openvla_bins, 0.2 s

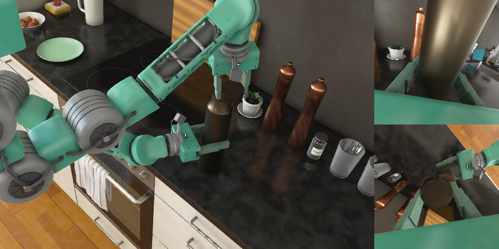R 114 -82 989, 4 67 74, -98 19 -12, 60. L 101 31 1129, 94 -17 29, 33 65 -68, 70. Base. Camera 906, 8 -73 -67

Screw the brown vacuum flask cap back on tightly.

117 123 136 128 129 127 125 128 128 128 128 128 128 149 128 128 128
